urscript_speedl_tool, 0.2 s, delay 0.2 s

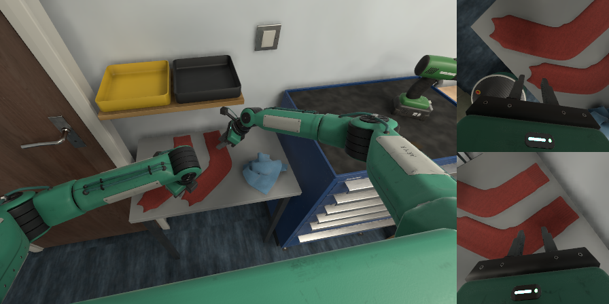R -34 681 593, -59 80 10, 17 0 99, 36. L -155 646 350, -19 97 16, 64 0 77, 36. Base. Camera 1519, 0 78 62, 100 0 0

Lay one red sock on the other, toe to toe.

speedl(in_tool([0.013, 0.013, 0.021, 0.03, 0.06, 0.00]), a=5) # right
rq_move(171) # right
speedl(in_tool([-0.013, 0.019, 0.039, 0.00, 0.00, 0.00]), a=5) # left
rq_move(171) # left
set_base([0.000, 0.000, 0.00])
